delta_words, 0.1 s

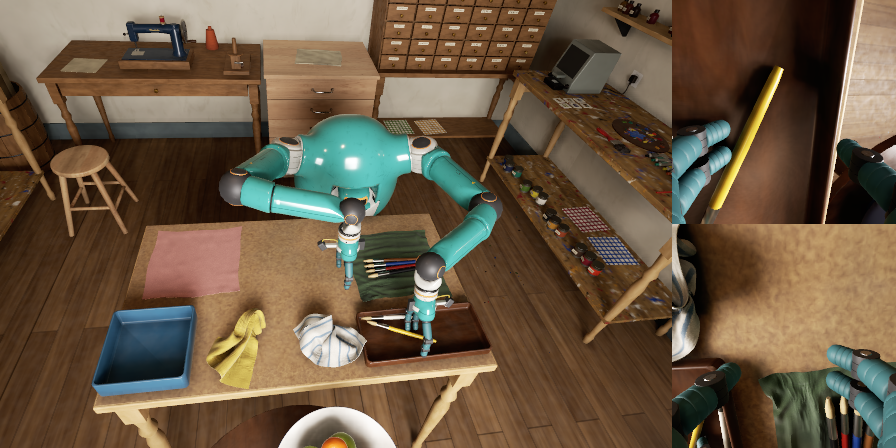R 89 903 738, 1 100 -5, -12 6 99, 68, tips 0 -43 145, 12 42 147, -12 42 147. L 292 961 570, 3 96 -29, 13 -29 -95, 84, tips 0 51 146, 12 -50 147, -12 -50 147. Base. Camera 1000, 5 69 72, 100 -7 0

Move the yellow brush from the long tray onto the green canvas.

R left 23 up 2 near 11 tipaway 0 open 1t500500500i500500500m500500500 L left 6 near 1 tipaway 0 open 1t500500500i500499500m500499500
